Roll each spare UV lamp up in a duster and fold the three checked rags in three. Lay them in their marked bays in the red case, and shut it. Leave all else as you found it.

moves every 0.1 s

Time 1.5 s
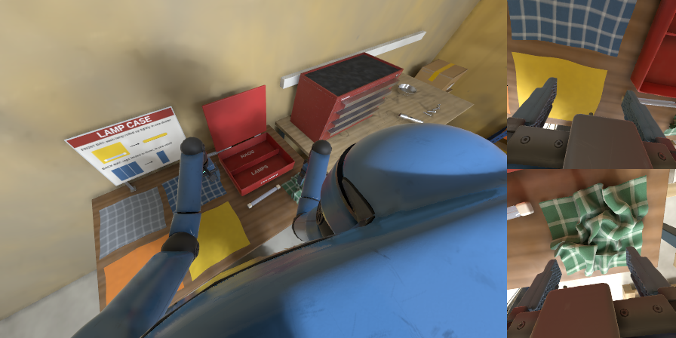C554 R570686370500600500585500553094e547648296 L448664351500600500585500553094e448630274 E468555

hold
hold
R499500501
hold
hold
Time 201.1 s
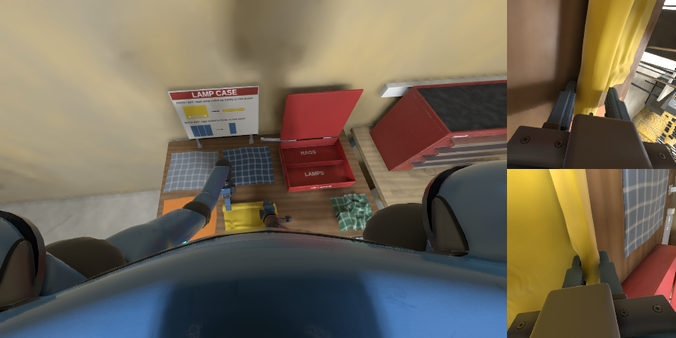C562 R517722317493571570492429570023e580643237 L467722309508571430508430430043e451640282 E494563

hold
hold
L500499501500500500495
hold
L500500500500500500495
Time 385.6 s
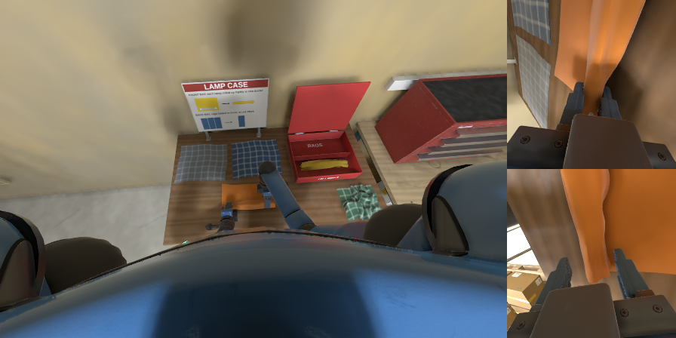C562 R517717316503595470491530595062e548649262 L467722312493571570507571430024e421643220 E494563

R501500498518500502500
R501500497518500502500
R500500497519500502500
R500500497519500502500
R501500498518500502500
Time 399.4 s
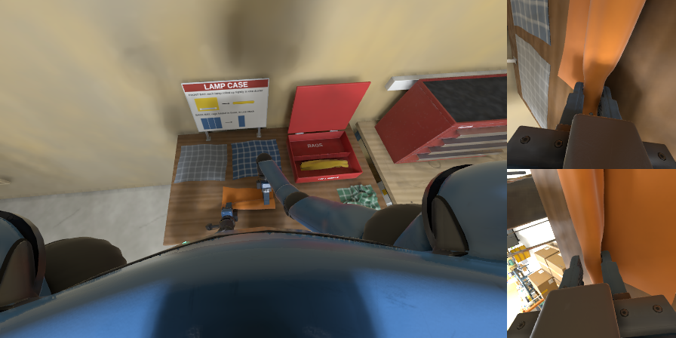C562 R517719316507573432493569572029e538641290 L468722311493571570507570429024e421643220 E494563

R499492505515500501533
R500495500518500502500
R501497498518500502500
R501498497518500502500
R500499498518500502500
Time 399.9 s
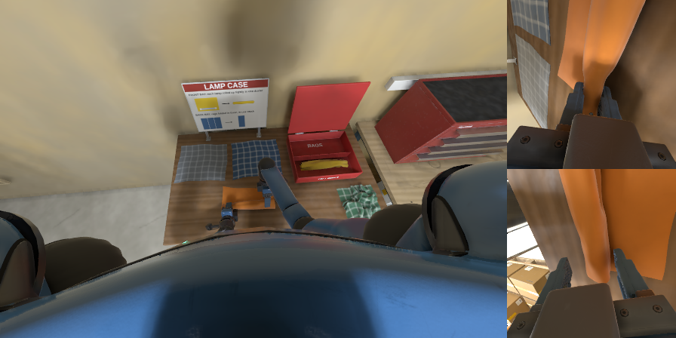C562 R517717317504592460491540591062e545647271 L467722312493571570507571429024e421643221 E494563

R500500498518500502500
R500500498518500502500
R500500498518500502500
R500499497518500502500
R501500497519500502500
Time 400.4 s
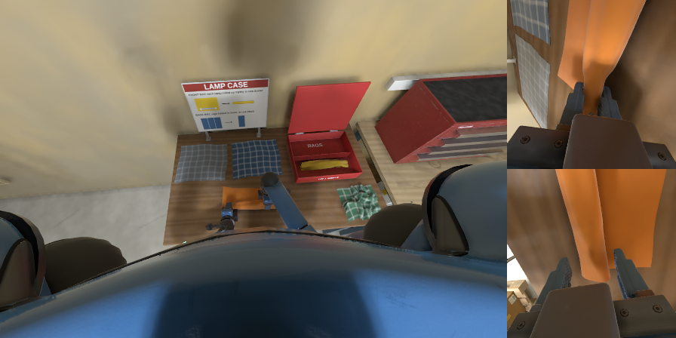C562 R517717316500600494490506599062e554649251 L468722312493571570507570429024e421643221 E494563

R501500498519500502500
R500500498518500502500
R500500498518500502500
R500501498518500502500
R500501497518500502500
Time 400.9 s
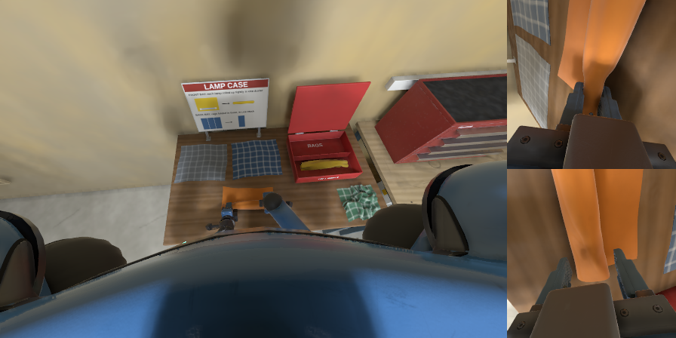C562 R517717314497596529491471595062e566646236 L468722312493571570507570429024e421643221 E494563

R501501497519500502500
R501502498519500502500
R501504500518501502500
R500507502518501501492
R500507504518500501500
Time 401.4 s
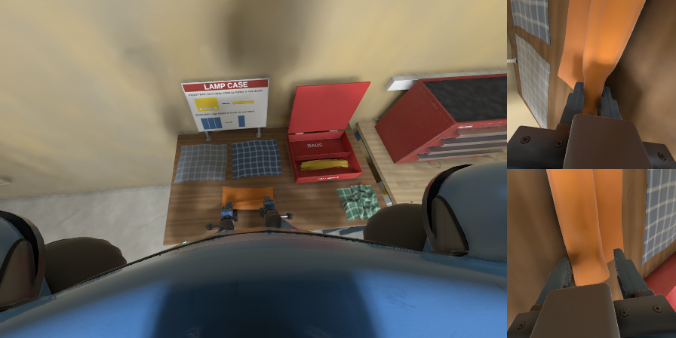C562 R517719314495579561492439579062e579642234 L467722312493571570507571429024e421643221 E494563

R500506505517500502500
R499506505511500502500
R499505505504500501492
R499504505
R500502504500500500492
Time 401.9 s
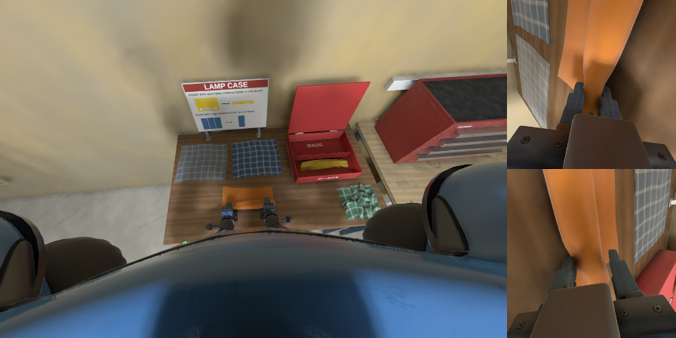C562 R517721317493571570493429570042e581643237 L467722312493571570507571430024e421643221 E494563

hold
R500500502500500500497
hold
hold
hold
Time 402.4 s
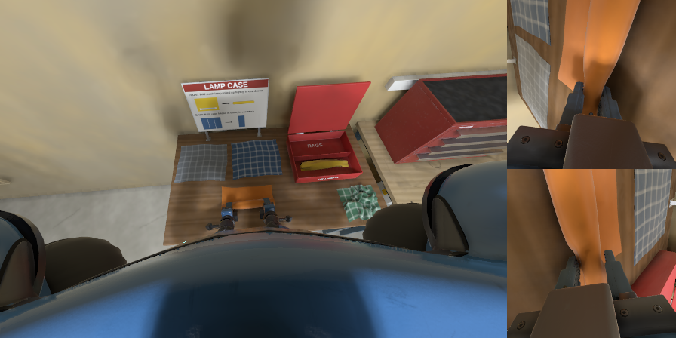C562 R517721317493571570493429570037e580643236 L468722312493571570507570429024e421643221 E494563

hold
hold
hold
R500500501500500500492
R500500500
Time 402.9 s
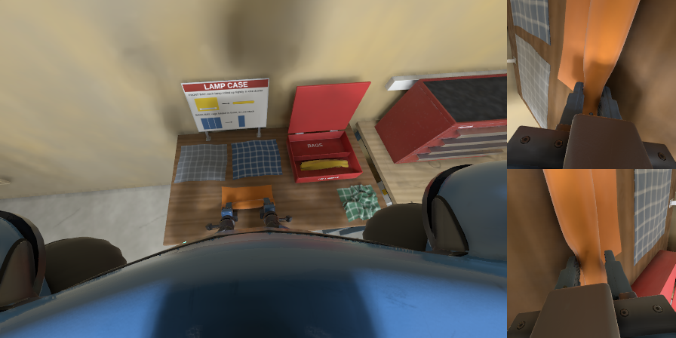C562 R517721317493571570493429570037e580643236 L468722311493571570507570429024e421643220 E494563

hold
hold
hold
R500500500500500500492
hold
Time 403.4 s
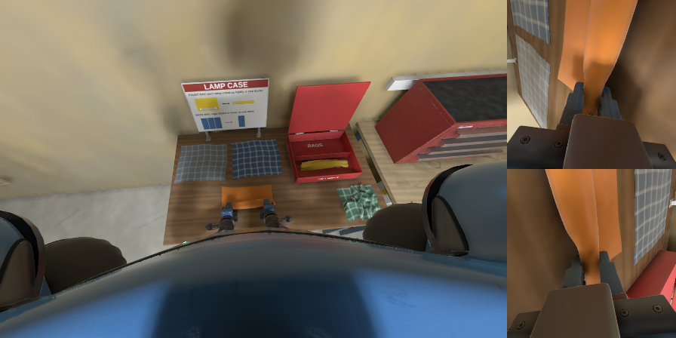C562 R517722317493571570493429570024e580643236 L468722312493571570507570429024e421643221 E494563

R500500500500500500492
hold
hold
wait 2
R500500500494500499500 L500500500494500500500
R501500500488501499500 L500500500488500499500
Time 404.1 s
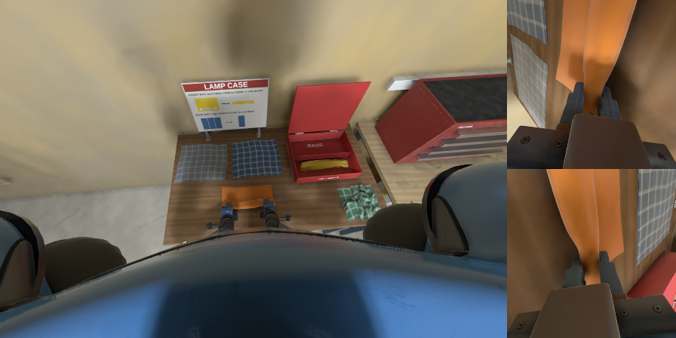C562 R517722317494575566493434575024e579643236 L468722312493575566507566425024e422643220 E494563

R501500499486501499500 L500500499486500498500
R500501499485500499500 L499501499485500499500
R500501499484500498500 L500501499484499499500
R500500499483500498500 L500500499483499498500
R500500499482500498500 L500500499483500498500
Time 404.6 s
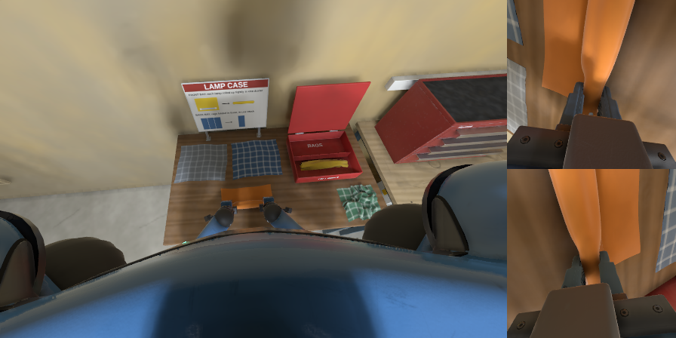C562 R517722316496591541491459591024e571645234 L468722311496591540509540409024e431645221 E494563

R500500499482500498500 L500500499482500498500
R500500499482500499500 L500500499482500498500
R500500499481500499500 L500500499482500498500
R500500499481500498500 L500500499481500499500
R500499499481500497500 L500500499481500499500
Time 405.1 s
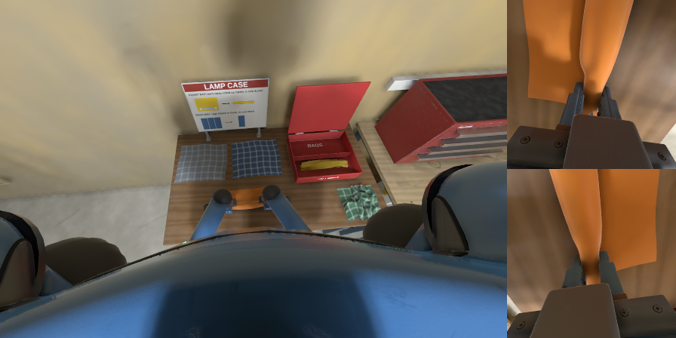C562 R517722315499600506490494599024e559648243 L468722310499600506510506401024e440648232 E494563

R500499499481500498500 L500500499481500498500
R500500499481500498500 L500500499481500498500
R500500499481501498500 L500499499481500498500
R500500499481500498500 L500499499482500499500
R500500499482500498500 L501500499482500499500
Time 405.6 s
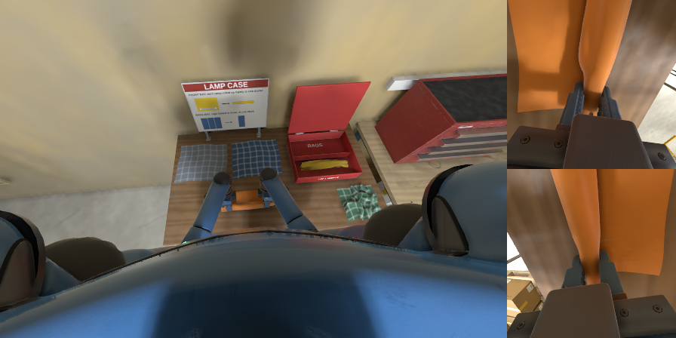C562 R517722315502595470490530595024e550649260 L468722310502595470510470405024e446649250 E494563

R500499499482500498500 L501500499482500498500
R500499499483500498500 L500499499483500498500
R500499499483500498500 L500498499483500498500
R500499499484500498500 L500499499484500499500
R500499499485500498500 L500499499485500499500
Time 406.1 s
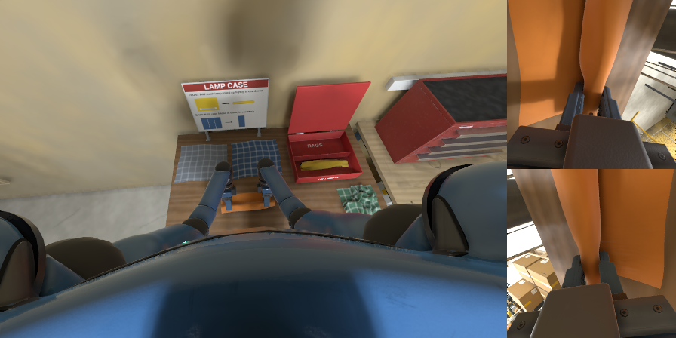C562 R517722314506581441492559580024e543645278 L468722309505581441508441420024e450645269 E494563

R500499499486500498500 L500499499486500498500
R500499500487500499500 L500499500487500499500
R500499500492500499500 L500499500492500500500
L500499500
hold
